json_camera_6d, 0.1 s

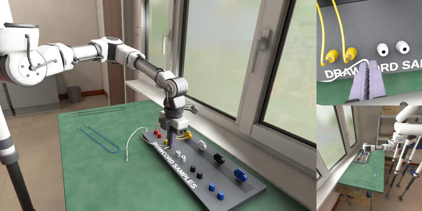R 49 147 690, -4 93 37, 56 33 -76, 3. Base. Camera 452, 3 -93 -37
{"arm": {"position": [0.049, 0.147, 0.690], "rotation": [0.829, -0.175, 0.532, 0.558, 0.327, -0.763], "gripper": 0.003}, "base": [0.000, 0.000, 0.000]}

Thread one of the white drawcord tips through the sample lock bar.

{"arm": {"position": [0.093, 0.142, 0.714], "rotation": [0.871, -0.153, 0.467, 0.490, 0.342, -0.802], "gripper": 0.000}, "base": [0.000, 0.000, 0.000]}
